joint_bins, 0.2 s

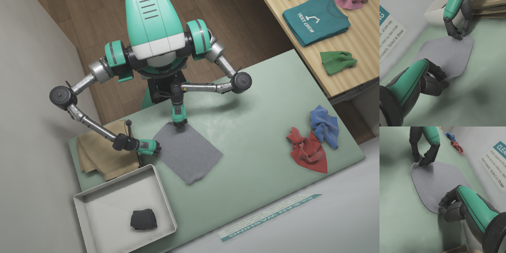R joints 120 70 -113 113 120 -45 -44, 496 -171 15, 2 9 -100, 31 94 10, 0, tips 15 45 121, 19 60 125, 4 59 124, -13 55 122, -28 57 109. L joints 89 32 -85 138 36 -98 88, 398 -14 17, 6 -3 -100, -98 19 -7, 1, tips 17 -42 122, 22 -57 126, 4 -58 126, -13 -53 122, -28 -53 109. Torso joints 135. Base. Camera 791 -33 1206, -28 6 -96, 29 96 -2

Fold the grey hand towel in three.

128 128 128 128 128 127 128 0 128 128 128 127 127 128 128 128 128 128 128 128 128 128 128 129 127 129 128 129 127 128 0 128 128 128 128 128 128 128 128 128 128 128 128 128 128 128 128 128 128 128
